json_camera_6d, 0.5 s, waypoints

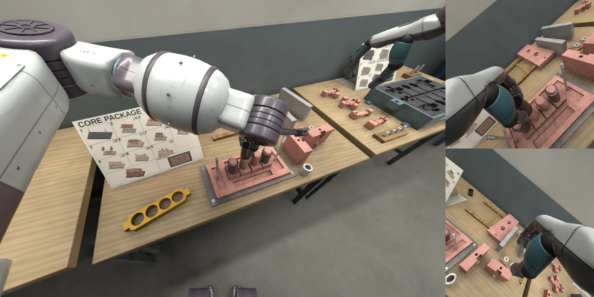R 464 -234 493, 0 63 78, -50 -68 55, 54, tips 21 21 153, 30 95 155, 5 95 154. L 92 -4 547, 0 63 77, 8 77 -63, 32, tips 21 -31 153, 30 -84 155, 6 -83 154. Base. Head 0 51. Camera 619, 0 -63 -78
{"right": {"position": [0.464, -0.234, 0.493], "rotation": [-0.869, 0.388, -0.308, -0.495, -0.676, 0.546], "gripper": 0.054, "thumb": [0.021, 0.021, 0.153], "index": [0.030, 0.095, 0.155], "middle": [0.005, 0.095, 0.154]}, "left": {"position": [0.092, -0.004, 0.547], "rotation": [0.997, -0.062, 0.053, 0.082, 0.772, -0.630], "gripper": 0.032, "thumb": [0.021, -0.031, 0.153], "index": [0.030, -0.084, 0.155], "middle": [0.006, -0.083, 0.154]}, "base": [0.000, 0.000, 0.000], "head": [0.000, 0.891]}

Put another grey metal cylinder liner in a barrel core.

{"right": {"position": [0.465, -0.234, 0.494], "rotation": [-0.869, 0.388, -0.308, -0.495, -0.676, 0.546], "gripper": 0.054, "thumb": [0.021, 0.021, 0.153], "index": [0.030, 0.095, 0.155], "middle": [0.006, 0.095, 0.154]}, "left": {"position": [0.092, 0.005, 0.556], "rotation": [0.997, -0.066, 0.048, 0.082, 0.781, -0.620], "gripper": 0.018, "thumb": [0.023, -0.052, 0.147], "index": [0.029, -0.068, 0.151], "middle": [0.006, -0.076, 0.152]}, "base": [0.000, 0.000, 0.000], "head": [0.000, 0.891]}
